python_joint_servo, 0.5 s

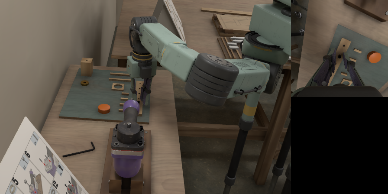R joints -38 107 81 130 72 85 -2, 540 -176 48, 0 0 -100, 100 1 0, 21. Torso joints 581. Camera 898 758 666, -32 -79 -52, -94 34 6
arm.servo_j([-0.671, 1.870, 1.422, 2.261, 1.250, 1.490, -0.041])
arm.gripper.move(0.021)
torso.move(0.581)

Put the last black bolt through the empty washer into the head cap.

arm.servo_j([-0.669, 1.864, 1.439, 2.267, 1.267, 1.479, -0.044])
